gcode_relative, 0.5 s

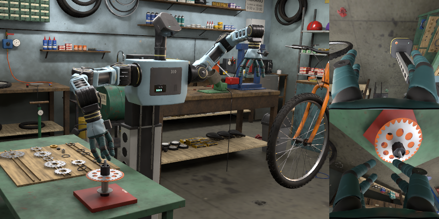R 520 -536 184, 21 24 -95, -75 66 0, 34, tips 19 -25 131, 19 26 131, -19 24 131, -19 -24 131. L 353 368 444, 0 0 -100, 0 -100 0, 112, tips 19 66 131, 19 -66 131, -19 -66 131, -19 66 131. Base. Camera 1720 -1132 595, -81 57 -17, 57 82 4

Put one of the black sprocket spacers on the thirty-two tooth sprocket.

T1 G91 G1 X0.1 Y0.1 Z4.3 A0.0 B0.0 C0.0 S41.2
T1 M100 (thumb) 0.0 -6.4 1.9
T1 M100 (index) 0.0 5.6 2.1
T1 M100 (middle) 0.0 5.6 1.9
T1 M100 (ring) 0.0 -6.3 1.6
